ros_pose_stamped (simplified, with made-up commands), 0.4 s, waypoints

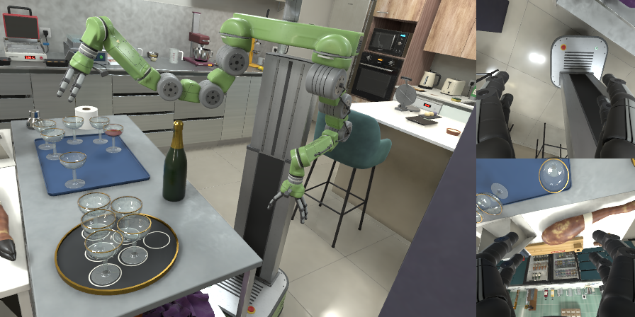R 554 -589 391, 37 -29 -88, 62 79 0, 104, tips 18 -60 147, 18 60 147, -18 60 147, -18 -60 147. L 133 186 5, 0 0 -100, 0 -100 0, 126, tips 18 74 147, 18 -74 147, -18 -74 147, -18 74 147. Base. Camera 1277 480 744, -82 -40 -42, -49 86 14
right_pose: {position: {x: 0.5537, y: -0.5892, z: 0.3908}, orientation: {x: 0.317, y: 0.917, z: -0.078, w: 0.229}}
right_gripper: {position: 0.1044}
right_thumb: {thumb_x: 0.0182, thumb_y: -0.0604, thumb_z: 0.1470}
right_index: {index_x: 0.0184, index_y: 0.0600, index_z: 0.1466}
right_middle: {middle_x: -0.0184, middle_y: 0.0598, middle_z: 0.1471}
right_ring: {ring_x: -0.0184, ring_y: -0.0600, ring_z: 0.1468}
left_pose: {position: {x: 0.1326, y: 0.1859, z: 0.0053}, orientation: {x: -1.000, y: 0.000, z: 0.000, w: 0.001}}
left_gripper: {position: 0.1261}
left_thumb: {thumb_x: 0.0184, thumb_y: 0.0740, thumb_z: 0.1466}
left_index: {index_x: 0.0184, index_y: -0.0741, index_z: 0.1465}
left_middle: {middle_x: -0.0184, middle_y: -0.0741, middle_z: 0.1465}
left_ring: {ring_x: -0.0184, ring_y: 0.0741, ring_z: 0.1465}
base: {forward: 0.0000, left: 0.0000, turn_left: 0.000}

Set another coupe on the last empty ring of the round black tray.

right_pose: {position: {x: 0.5560, y: -0.5868, z: 0.2383}, orientation: {x: 0.275, y: 0.941, z: -0.054, w: 0.189}}
right_gripper: {position: 0.1049}
right_thumb: {thumb_x: 0.0186, thumb_y: -0.0614, thumb_z: 0.1470}
right_index: {index_x: 0.0184, index_y: 0.0604, index_z: 0.1466}
right_middle: {middle_x: -0.0184, middle_y: 0.0601, middle_z: 0.1471}
right_ring: {ring_x: -0.0184, ring_y: -0.0610, ring_z: 0.1468}
left_pose: {position: {x: 0.1327, y: 0.1861, z: 0.0052}, orientation: {x: -1.000, y: 0.000, z: 0.000, w: 0.001}}
base: {forward: 0.0000, left: -0.0001, turn_left: 0.000}
